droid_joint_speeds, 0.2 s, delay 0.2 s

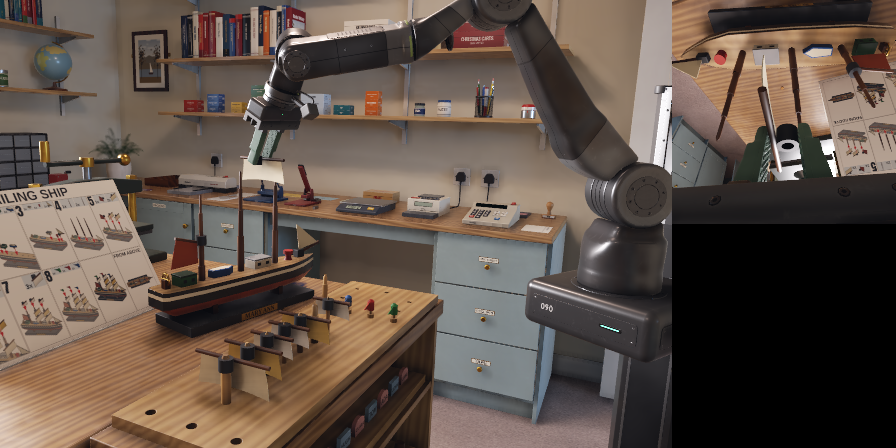R joints 31 46 54 -19 61 -134, 590 -471 330, 13 -42 -90, 95 32 -2, 26. Torso joints 488. Base. Camera 1081 568 403, -54 -82 -18, -84 54 3

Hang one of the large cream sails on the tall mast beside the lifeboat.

[0.01, 0.14, -0.16, 0.01, 0.04, 0.00, 0.84, 0.000, 0.000, 0.000, 0.00]
